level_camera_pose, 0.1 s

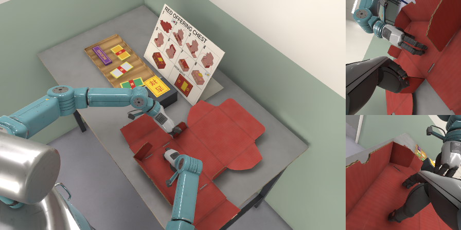R -10 1157 533, 0 100 2, -47 -2 88, 86, tips 15 -3 124, 21 96 125, 3 100 125. L -2 1094 679, 39 87 31, -62 0 78, 0, tips 15 -42 123, 22 -54 124, 3 -55 124. Base. Camera 1173, -1 83 56, 100 1 0
R498789383500600502453498588086t500500500i500500500m500500500 L499774420539587531438500578000t500500500i500500500m500500500 B500500500

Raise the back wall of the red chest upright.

R497793383500600500453500588072t499507501m499506501 L496775418545582535438500578000t503476488i498515493m501507497
